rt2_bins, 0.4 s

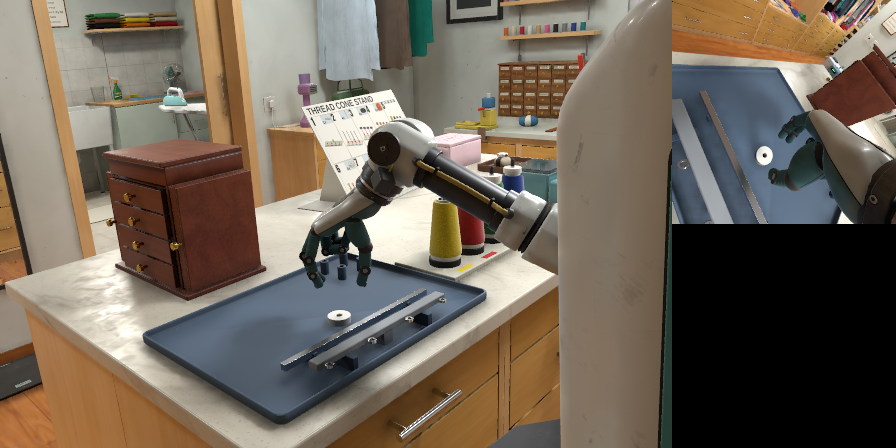R 525 -407 75, 0 0 -100, 93 37 0, 49, tips 15 15 125, 24 78 126, 7 79 125, -10 40 66, -21 39 60. Base. Camera 36 280 416, 56 -78 -29, -82 -56 -7

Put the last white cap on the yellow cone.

0 128 130 120 128 128 128 125 128 128 128 128 128 128 128 128 128 128 128 128 128 128 128 128 128 128
